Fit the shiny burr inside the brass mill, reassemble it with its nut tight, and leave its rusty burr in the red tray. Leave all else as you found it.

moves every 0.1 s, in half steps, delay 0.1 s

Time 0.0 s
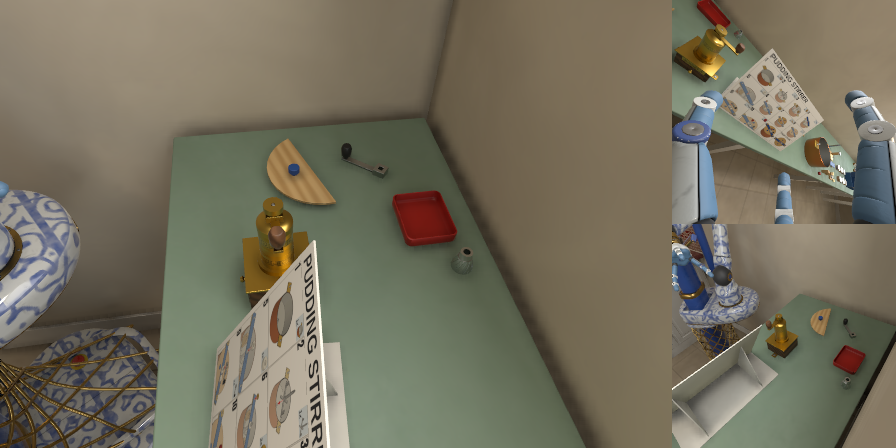C549 R417585317591540488507458410142t500418647i571541647m429541647e333554400

hold
B503496500
B510486500
B519473500
B527463500
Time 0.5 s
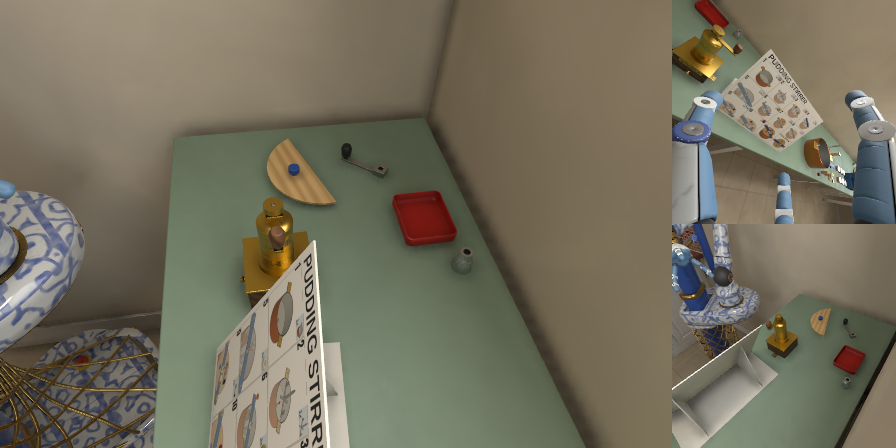C549 R424585315591540488507457410142t500418647i571541647m429541647e339554398

B531457500
B530458500
B525464501
B518475501
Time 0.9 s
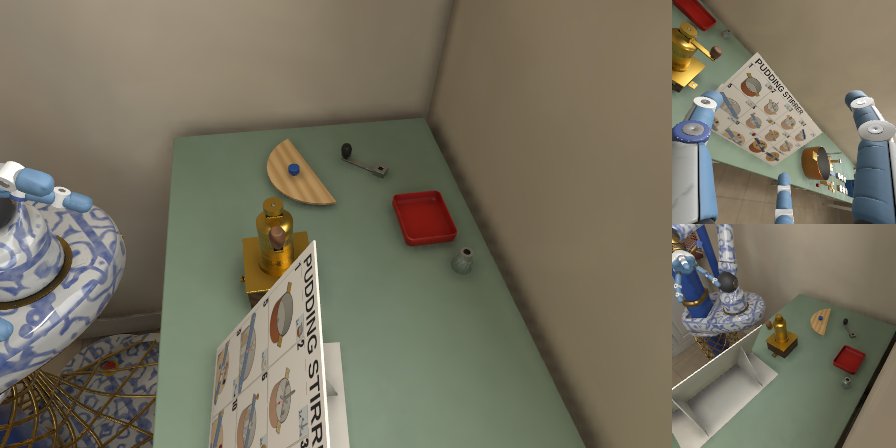C549 R445585311591540488507458410142t500418647i571541647m429541647e360554394

B508488500
hold
hold
hold
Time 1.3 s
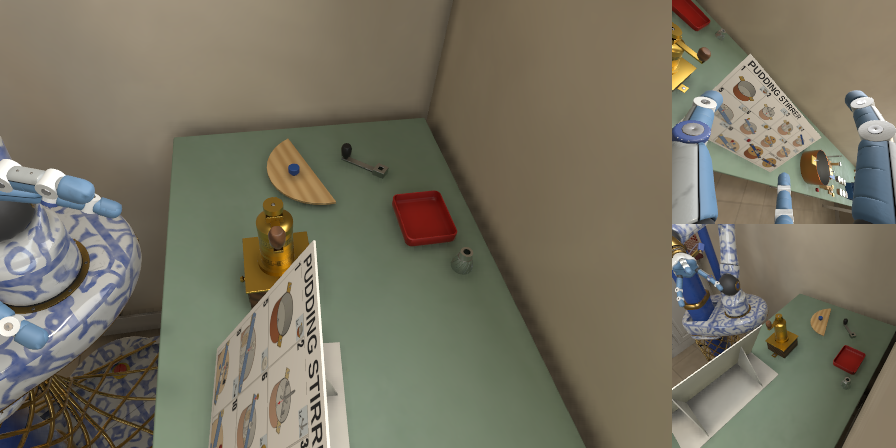C549 R448585311591540488507458410142t500418647i571541647m429541647e364554393

hold
hold
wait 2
R500498500t500505500i496498500m504498500
Rt500510500i491495500m509495500
